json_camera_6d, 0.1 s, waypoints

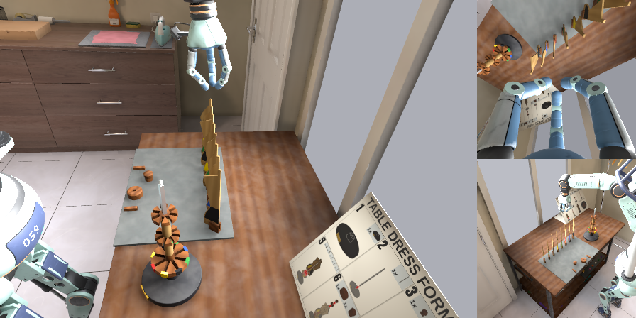R -66 -190 737, 7 84 54, 85 -33 40, 17, tips 0 -17 146, 14 8 145, -14 8 145. Base. Camera 717, 7 -79 -61
{"arm": {"position": [-0.066, -0.190, 0.737], "rotation": [-0.516, -0.432, 0.740, 0.854, -0.331, 0.402], "gripper": 0.017, "thumb": [0.000, -0.017, 0.146], "index": [0.014, 0.008, 0.145], "middle": [-0.014, 0.008, 0.145]}, "base": [0.000, 0.000, 0.000]}

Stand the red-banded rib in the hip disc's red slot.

{"arm": {"position": [-0.080, -0.135, 0.779], "rotation": [-0.671, -0.329, 0.664, 0.734, -0.421, 0.533], "gripper": 0.021, "thumb": [0.000, -0.019, 0.147], "index": [0.016, 0.010, 0.147], "middle": [-0.016, 0.010, 0.147]}, "base": [0.001, 0.000, 0.000]}
